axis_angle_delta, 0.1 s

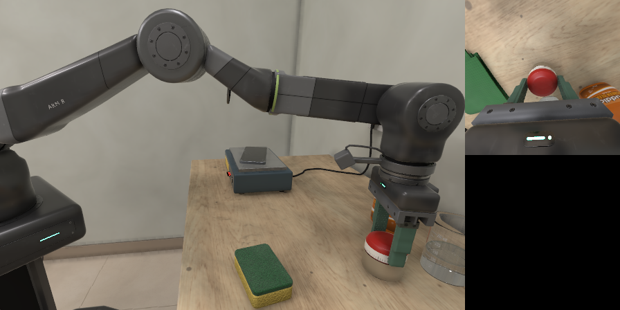R 727 384 52, 0 0 -100, -47 88 0, 61. Camera 727 -45 318, -58 76 -30, 79 61 0

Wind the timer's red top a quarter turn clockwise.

position: 0.0 0.0 -0.8; rotation: 0.00 0.00 -1.00 20.9; gripper: 4.5
